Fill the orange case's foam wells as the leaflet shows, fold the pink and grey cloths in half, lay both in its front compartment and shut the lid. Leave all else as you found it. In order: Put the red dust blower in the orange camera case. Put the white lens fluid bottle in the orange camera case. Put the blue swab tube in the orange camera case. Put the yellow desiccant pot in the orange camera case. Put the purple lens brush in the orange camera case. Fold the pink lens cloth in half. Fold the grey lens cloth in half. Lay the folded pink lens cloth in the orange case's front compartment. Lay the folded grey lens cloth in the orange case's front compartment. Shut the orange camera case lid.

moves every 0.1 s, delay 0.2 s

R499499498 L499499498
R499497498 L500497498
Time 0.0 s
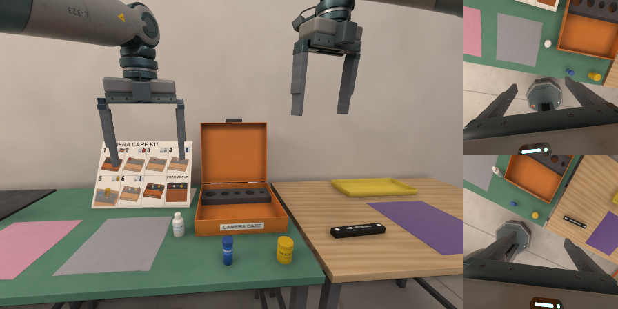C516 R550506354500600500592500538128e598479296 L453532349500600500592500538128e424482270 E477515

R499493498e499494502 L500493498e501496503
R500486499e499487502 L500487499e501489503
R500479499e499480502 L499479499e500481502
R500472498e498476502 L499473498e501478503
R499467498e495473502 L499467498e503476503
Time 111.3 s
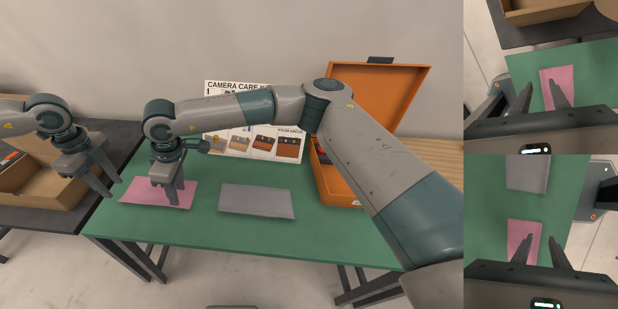C544 R459618327492600501488500401043e549548337 L408618333508600499512500599044e344534274 E500544

hold
L501498499
hold
R501501499 L501500499
R501509500 L501509499
R501520500500499500500 L501520498500499500500
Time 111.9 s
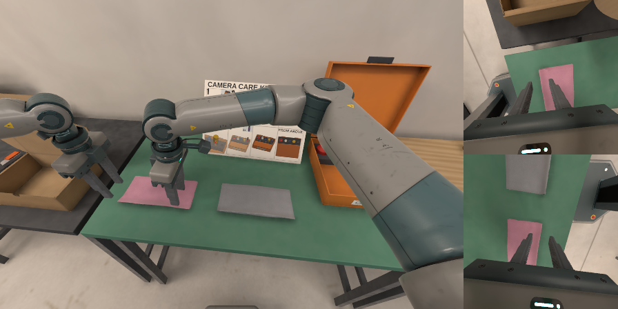C544 R459618326492600501488500401043e549549337 L408618333508600499512500599044e344534275 E500544

R501531500 L500530498
R501536500 L500536499
R501534499 L500534499
R501528499 L501528499
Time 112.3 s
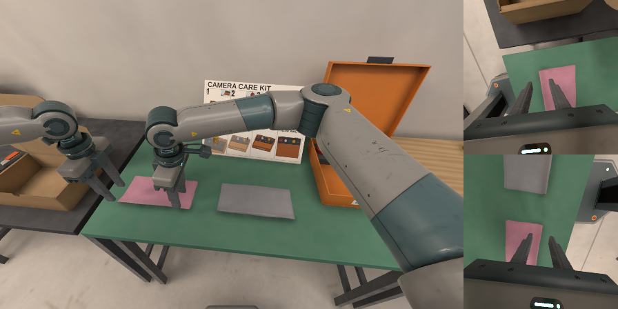C544 R459626327492600500489499401043e549554337 L408626333508600499511500599044e344538276 E500544

R501522499 L501522499e500515504
R501518499 L501517498
R501512499 L501511499
R500505499501500500490 L501505500501499500489
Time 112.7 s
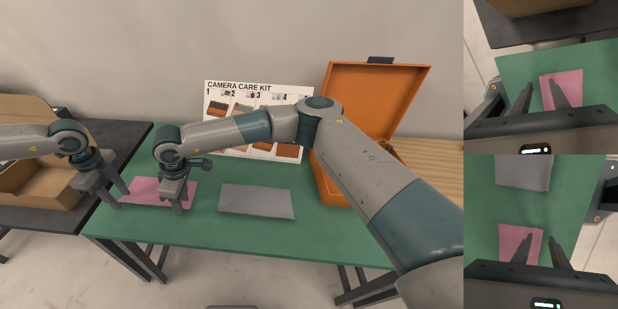C544 R459636327492600500489499401043e549560336 L408636332508600499511500599044e344543278 E500544

R501502501 L501501502
R501502503500500500486 L501501503500500500486
R501502505 L501501504
R501501505499500500490 L501501505499500500489
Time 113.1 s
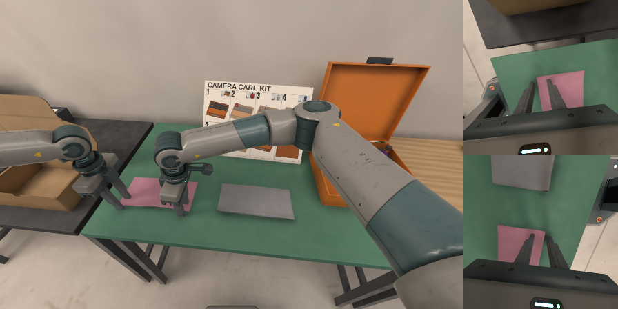C544 R459638328492600502489501401023e548561336 L408638333508600500510499599022e344544278 E500544

R501502507 L501501506
R502502507499500501494 L501501506500500500495
R502502508500500501494 L501501507500500500495
R502502507500500501495 L501501506
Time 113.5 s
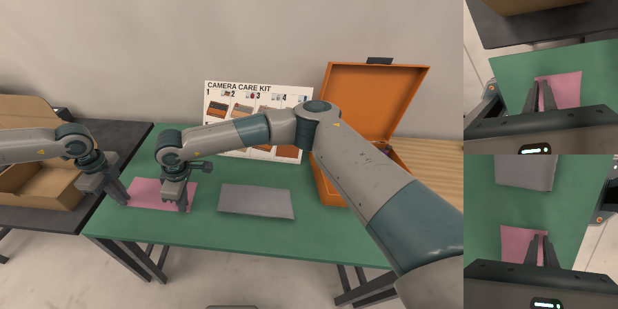C544 R459638330493600501489500401003e548561337 L408638335508600499511500599002e345543280 E500544

hold
R501501504 L501500503
R501496503 L501495502
R501491503 L501490502
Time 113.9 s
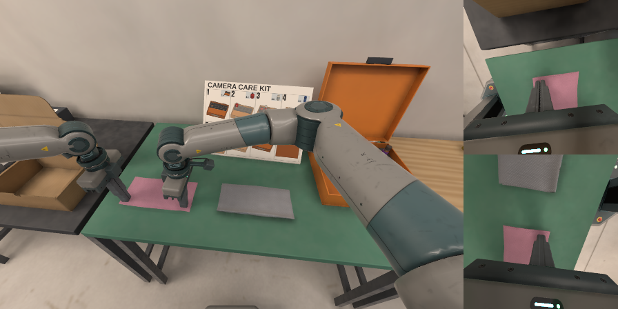C544 R459638331492600500489499401000e549561337 L408638337508600499511500599001e346543282 E500544

R501487502501500500500 L501486501
R502485500 L502485500
R502489499 L501489499
L501494499
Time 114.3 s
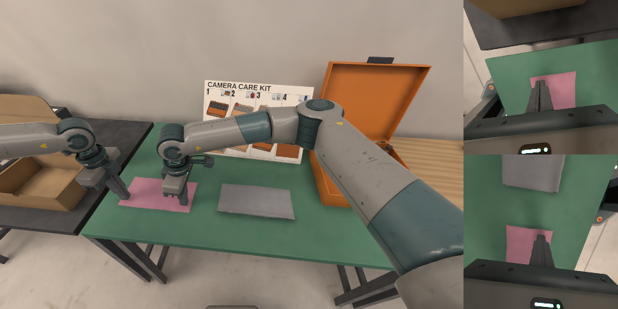C544 R460635332492600501489500401000e550559336 L409635337508600499511500599001e346542280 E500544

hold
hold
hold
R500494494500500500531
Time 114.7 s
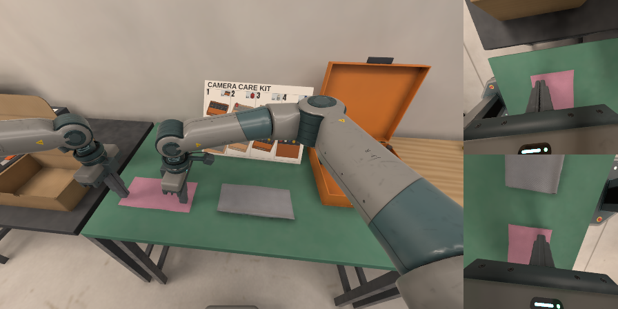C544 R460633332492600501489500401000e550558337 L409633337508600499511500599001e346542280 E500544

R500489490500500500540
R499487488500500500540
R500488489500500500518
R500492493
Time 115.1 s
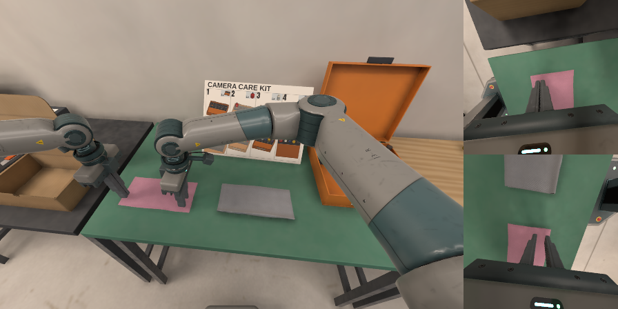C544 R460631330492600501489500401046e549557337 L409633337508600499511500599001e346542280 E500544

hold
hold
hold
R500510495
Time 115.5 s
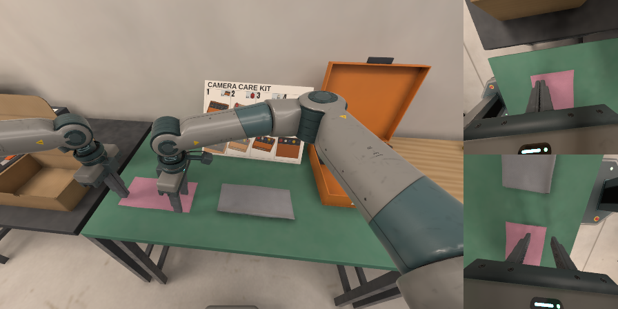C544 R459629328492600501489500401054e549555337 L409633337508600499511500599001e346542280 E500544

R500520493
R500526493
R500523496
R501515496
R501507494
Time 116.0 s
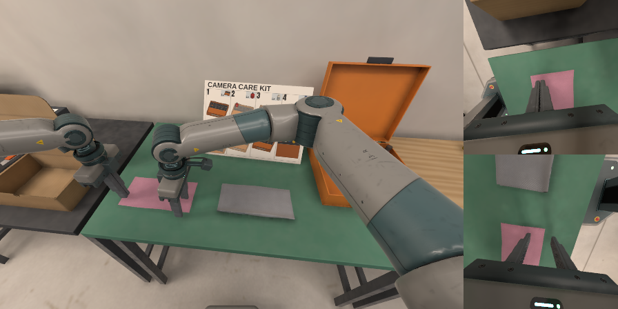C544 R459636326492600501489500401054e548560336 L409633337508600499511500599001e346542280 E500544

R501502492
R500502491499500500488
R500502495499500500500
R501502500499500500485
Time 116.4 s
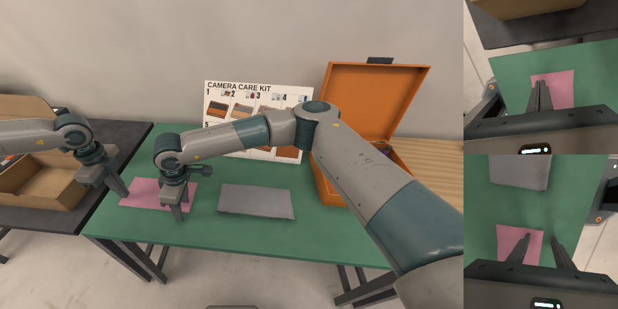C544 R459638325492600502489501401055e548561336 L409633337508600499511500599001e346542280 E500544

R501502503
R502502505499500501489
R502502507
R502502507499500500490
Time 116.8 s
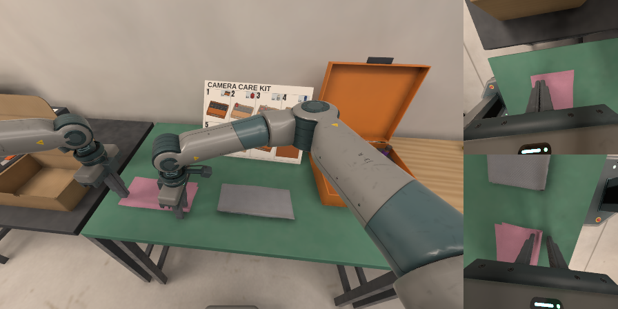C544 R459638326493600502489501401022e548561336 L409633338508600499511500599001e346542281 E500544

R502502508
R502502507500500500494
R502502509500500501494
R502502509
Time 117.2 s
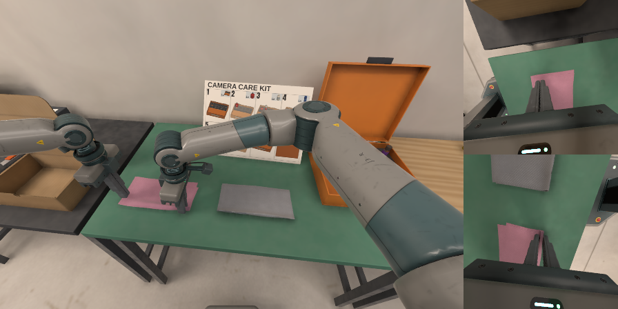C544 R459638328493600500489500401004e548561336 L409633338508600499511500599001e346542281 E500544

R502502507
R502501505
R502497505
R502491506
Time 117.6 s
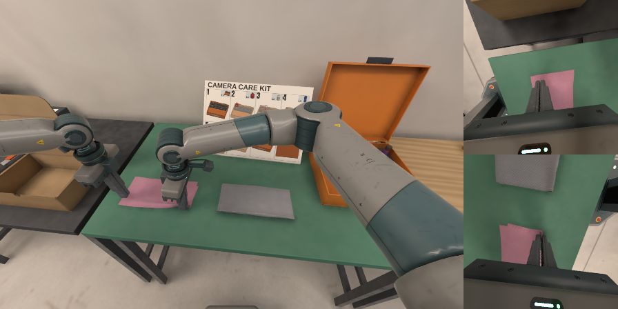C544 R459638330492600500489499401004e549561337 L409633338508600499511500599001e346542281 E500544

R502487506501500500500
R502485504
R502489502
R501494500
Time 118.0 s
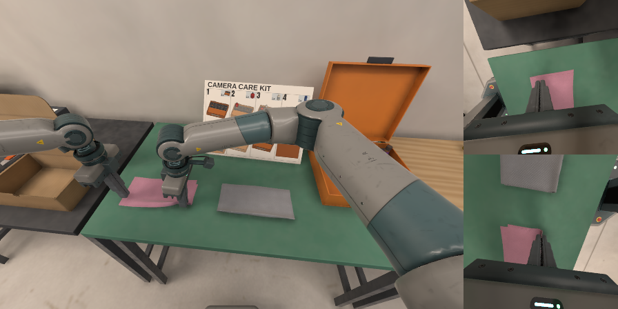C544 R460635331492600500489500401003e550559336 L409633337508600499511500599001e346542280 E500544

hold
hold
hold
R501487502 L501487502
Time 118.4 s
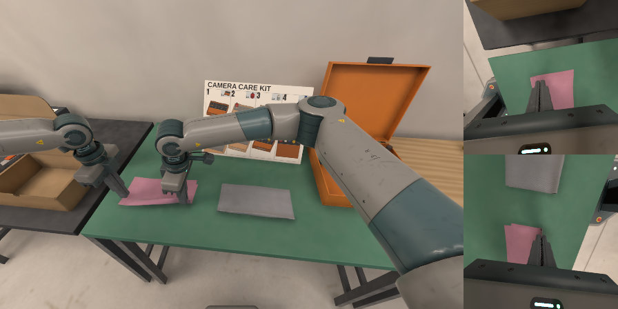C544 R460633332492600501489500401003e550558336 L409633337508600499511500599001e346542280 E500544

R502474506 L502473506
R502457511 L502456511e504483503
R503447513 L503447513e506479505
R503441515 L503441515e507475505
R503439515 L503439515
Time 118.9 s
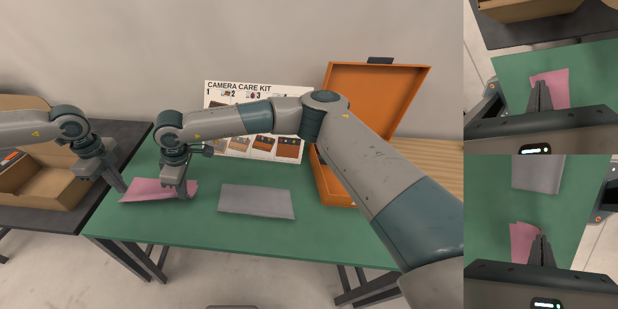C544 R460624334492600501489500401003e551551337 L409624340508600499510500599001e347537280 E500544

R502440515 L502439515
R502442514 L503442514
R502452511 L503452511
R502464508 L502464508
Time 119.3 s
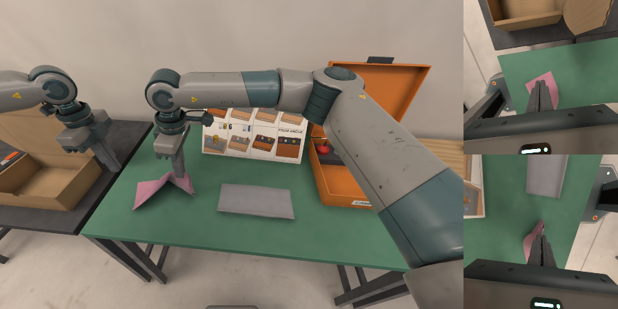C544 R461603340492600501489500401003e551539336 L409602346508600499510500599001e349529282 E500544

R502479504 L502479504
L501490501
hold
hold
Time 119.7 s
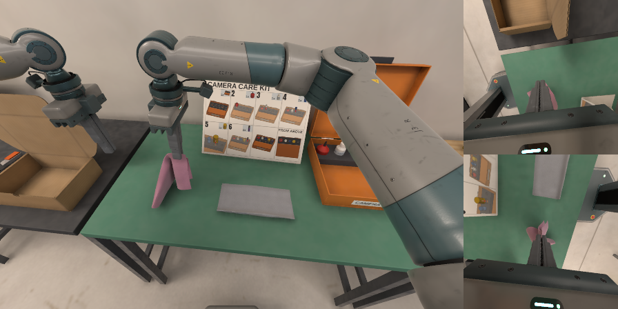C544 R461591343492600501489500401003e551533335 L410591349508600499511500599001e351525283 E500544

R501499499 L501499499
hold
hold
hold
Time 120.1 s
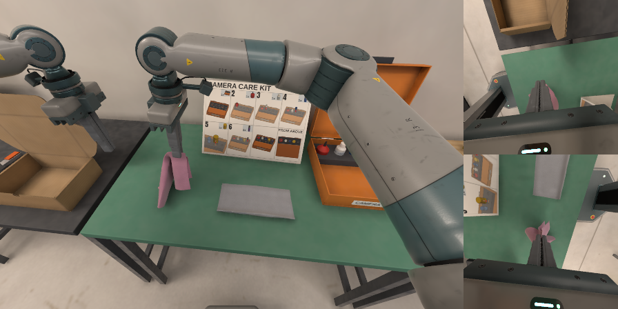C544 R461591343492600501489500401003e551533335 L410591349508600499511500599001e351525283 E500544

B499495497
B497483491
B494469483
B491457476
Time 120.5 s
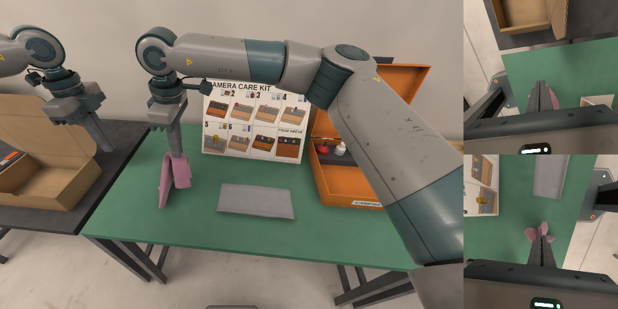C544 R461591343492600501489500401003e554533334 L410591349508600499510500599001e354525284 E500544

B489448471
B488441468
B488439466
B488440466
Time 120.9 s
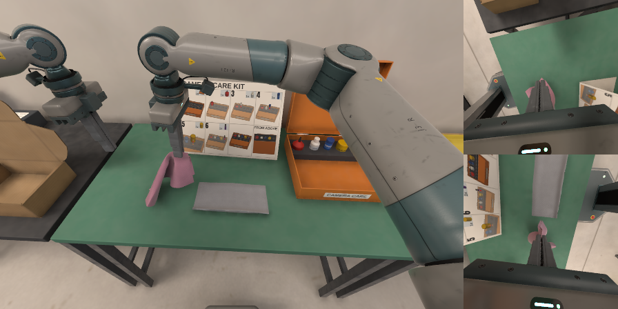C544 R462591343492600501489500401003e556533334 L411590349508600499511500599001e355525285 E500544

B488445468
B490452473
B492462479
B495475486
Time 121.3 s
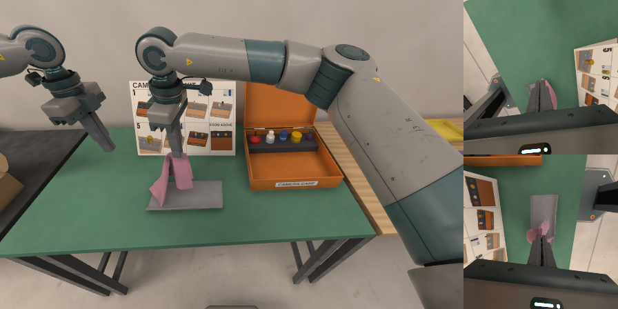C544 R461591343492600501489500401003e553533334 L410591349508600499511500599001e353525284 E500544

B498489493
hold
hold
hold
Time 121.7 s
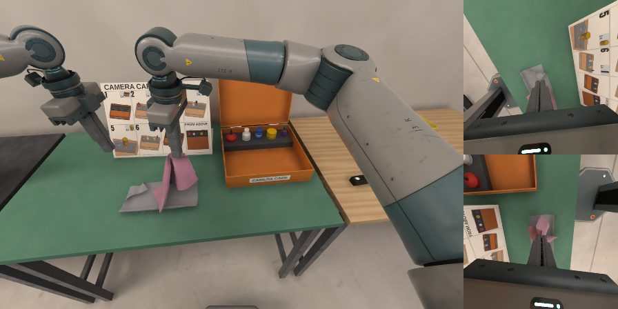C544 R460591343491600501490500401003e549533335 L409590349507600499511500599001e349525284 E500544

hold
hold
hold
hold
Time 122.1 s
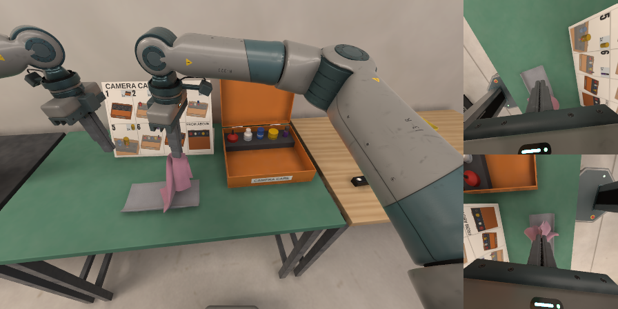C544 R461591343492600501489500401003e551533335 L410591349508600499511500599001e351525283 E500544

hold
R501499499
hold
hold
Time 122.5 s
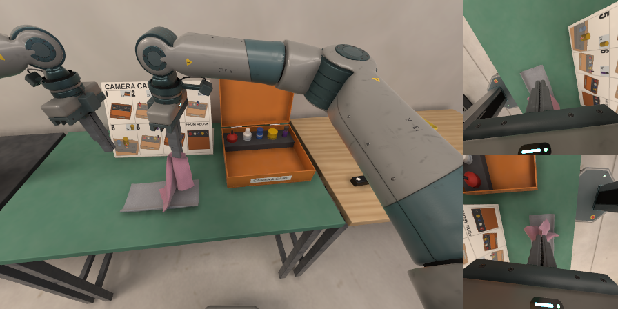C544 R461591343492600501489500401003e551533335 L410591349508600499511500599001e351525283 E500544

hold
hold
hold
hold
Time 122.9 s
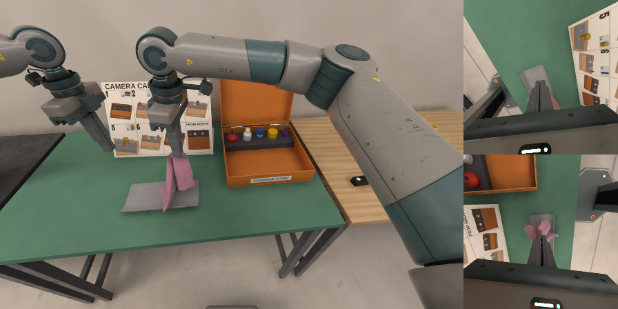C544 R461591343492600501489500401003e551533335 L410591349508600499511500599001e351525283 E500544

hold
hold
hold
hold
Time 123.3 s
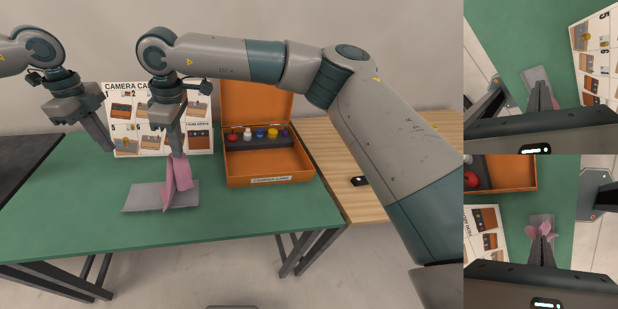C544 R461591343492600501489500401003e551533335 L410591349508600499511500599001e351525283 E500544

hold
hold
hold
hold
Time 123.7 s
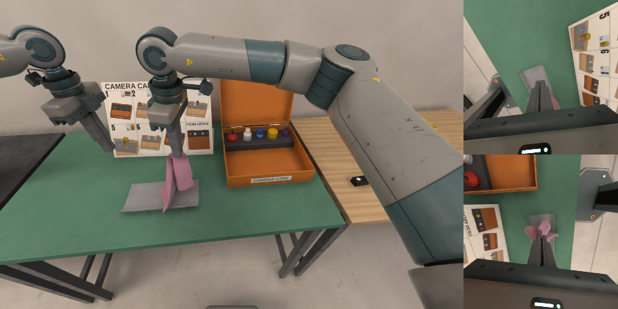C544 R461591343492600501489500401003e551533335 L410591349508600499511500599001e351525283 E500544

hold
R513499505 L513498504
R526499513500499500500 L526498510500499500500
R542499522500497500500 L542499517500497500500
R551499527 L552499522
R556499530500496500500 L556499524500496500500e538487542
R557498531500496500500 L557499525501496500500e541487541
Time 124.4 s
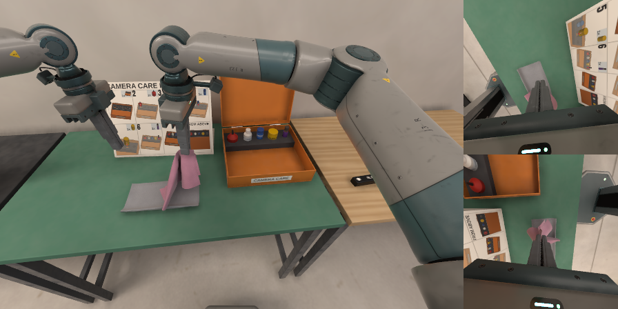C544 R471591348492600501491500400003e562534336 L419591353508600499509500600001e358522293 E500544

R557498531500496500500 L557498525501496500500e544488540
R557498531500497500500 L557498524501497500500e546492539
R558499531500497500500 L558498524500497500500e548493537
R558499531500497499500 L558499525501496499500
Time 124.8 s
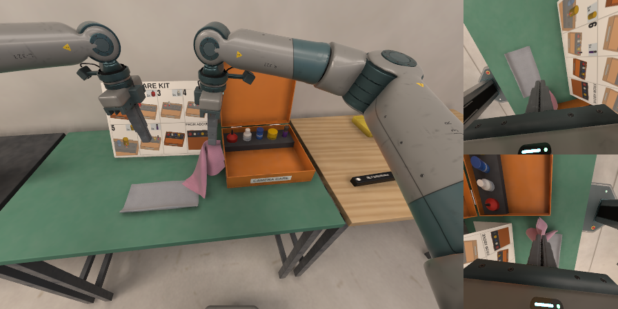C544 R490591359492600500496500400003e578536334 L439591362507600499504500600001e373518306 E500544

R558499531501496499500 L558499525501496499500
R558499531501496499500 L558499524501496500500
R558499531501496500500 L558499524501497500500
R558499531500497500500 L558499524501497500500
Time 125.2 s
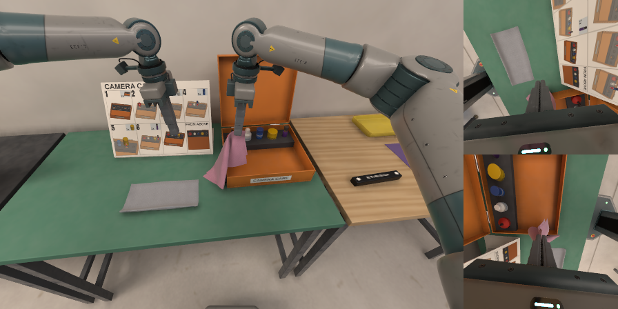C544 R509591371492600500500500400003e591538331 L458590371508600500500500600001e390516318 E500544

R558499531500497500500 L557499525501496499500e558502524
R557498531500497499500 L557499525501496499500
R557498531501496499500 L556499525501496499500
R556500531501496499500 L556500524501497500500
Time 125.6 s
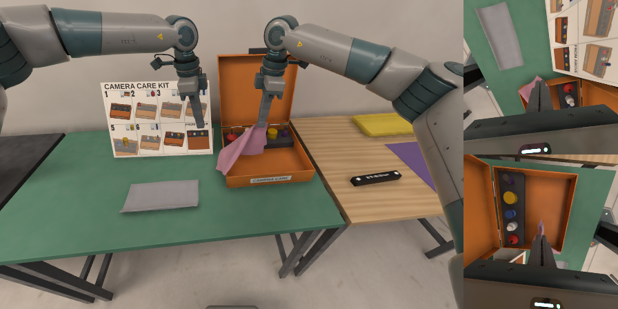C544 R530590382491600499505499400003e600539328 L478590380508600500495501600001e410516327 E500544

R554507530501497500500 L554506523501497500500
R549516527500497500500 L549516521501497500500
R535530518 L534530515
R518541509 L518542508
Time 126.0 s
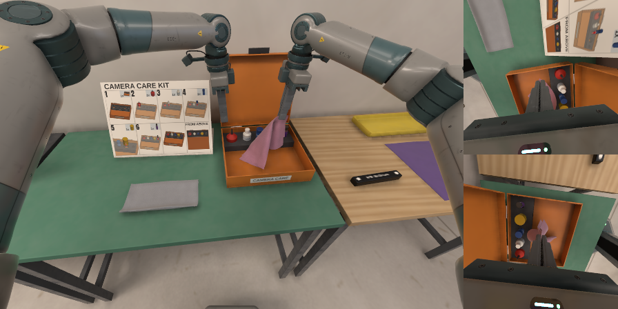C544 R549592393491600499509500400003e605541326 L498592388508600500491501600001e431520332 E500544

R505546499501500499500 L505547500
R500544493 L500545493
R500538484 L500539484e494515503
R502534478 L501533477e491511502
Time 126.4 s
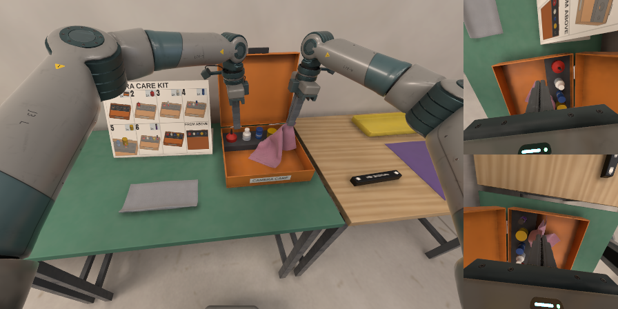C544 R556606396492600498510499401003e607548325 L505606391507600500490500599001e435529334 E500544

R503529473 L502529473
R502527470 L502527470
R502526470 L502527470
R502526469 L502526470
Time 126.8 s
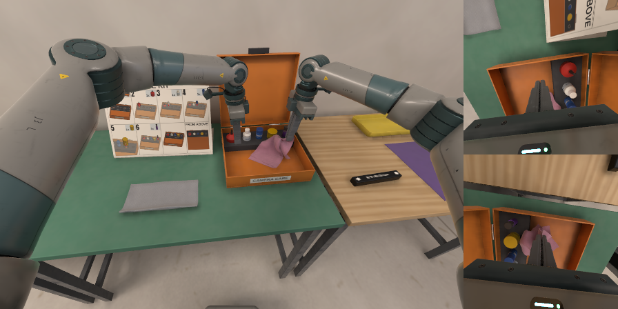C544 R557618389492600499510500401003e615555321 L506618384508600501490500599001e432532335 E500544

R502526469 L502526470
R502526470e516511488 L502526470
R502523473e514509489 L502524472
R501519477e511508491 L501520476
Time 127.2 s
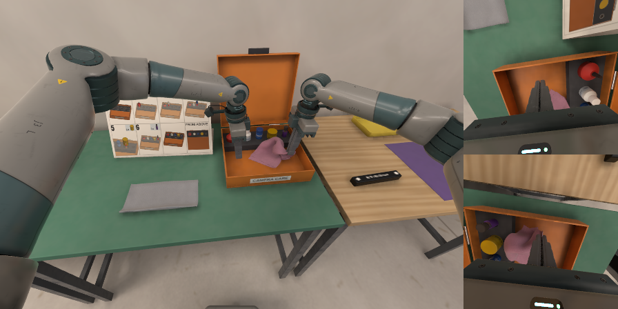C544 R558628379492600500510500401003e622560316 L507628374508600501490500599001e429535335 E500544

R500511484e505509495 L500512485
Re502504498 L500505492
R500501497
hold
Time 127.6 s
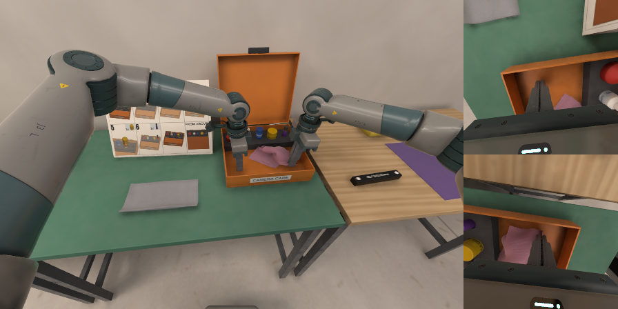C544 R558634372492600499510500401003e625562313 L507634367508600501490500599001e428536335 E500544

hold
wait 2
L498499499
R498498499
L498499499
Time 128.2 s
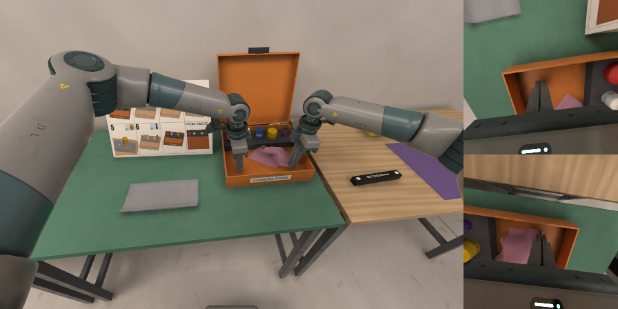C544 R559634371492600499510500401003e625561313 L508634366508600501490500599001e428536335 E500544

hold
hold
hold
R499499497500500500513 L499499497500500500515
R500499495500500500527 L500499495500500500529
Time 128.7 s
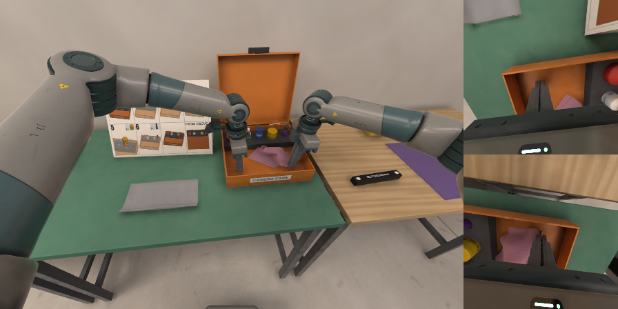C544 R558634371492600499510500401003e625561313 L507634366508600501490500599001e428536335 E500544

R500499494 L500499494
R500496494 L500496494
R499484494 L499484494e500490499
R499469494 L499469494e498481497
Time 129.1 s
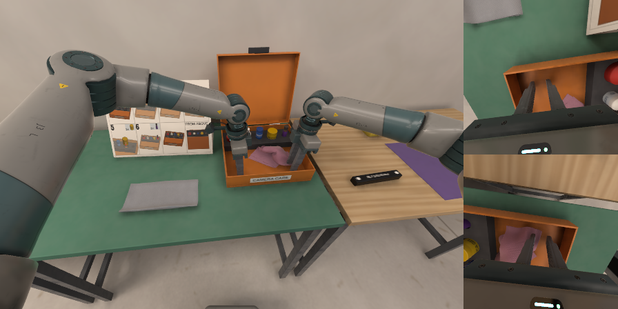C544 R559634370492600499510500401030e626561313 L507634365508600501490500600030e428536335 E500544

R498451494 L498452493e494471494
R494443491500500500503 L494444491e489467491
R478451486 L477451486
R460468479 L460467479500500500503
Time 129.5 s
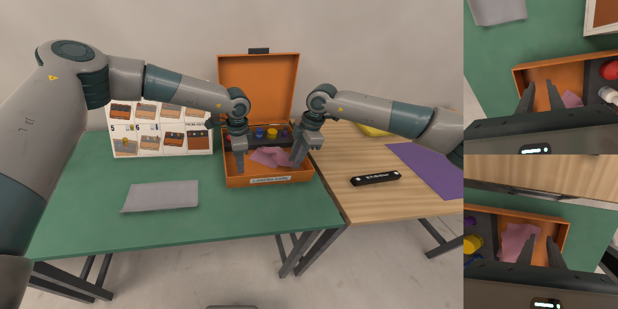C544 R558624368492600499510500401030e627555312 L507624363508600501490500599030e425527333 E500544

R444486474 L444486475
R437496473 L438497473
R436502472 L436503473499500500500
R436503472500500500504 L436504472499500500504e441500476
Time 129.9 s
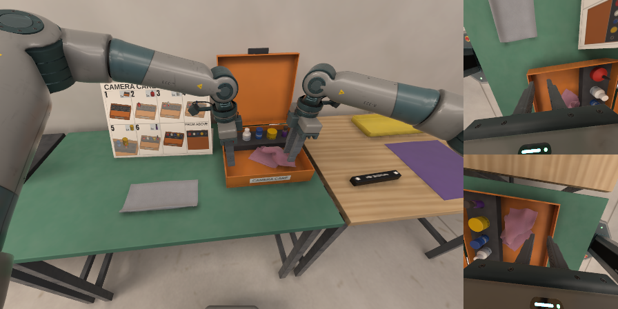C544 R545613362492600499510500401033e620551318 L493613357508600502490499599033e408520328 E500544

R437503472 L436504472
R436503472 L436504472
R436503472 L436504472
R436503472500500500503 L436504472499500501503e444508463
